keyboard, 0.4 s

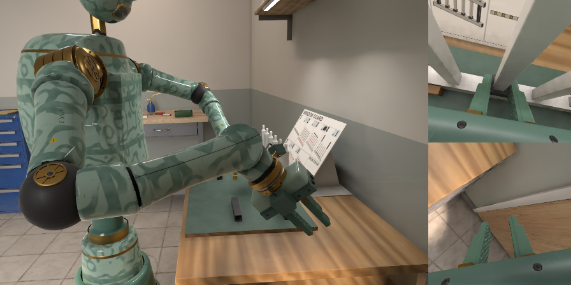R 183 287 512, 68 73 4, 71 -64 -29, 28. L 196 396 1058, 72 69 3, 5 0 -100, 24. Base. Camera 455, -1 23 97, 100 3 0

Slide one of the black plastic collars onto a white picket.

L> f2 x24
